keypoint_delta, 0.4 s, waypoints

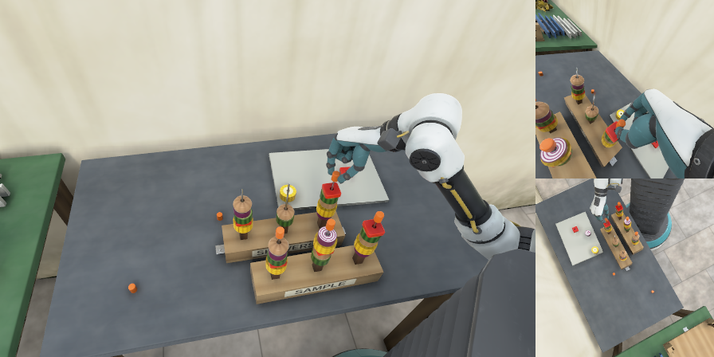R 166 543 482, -24 96 -16, -65 -3 76, 4, tips 16 32 124, 16 59 126, 6 44 67, -10 42 60, -22 40 54. Base. Camera 791, 3 76 65, 100 -4 0

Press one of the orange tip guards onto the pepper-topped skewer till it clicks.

R500508502496499500502500493t501513496i502486495m500500498r500500499l500501498 B500500500
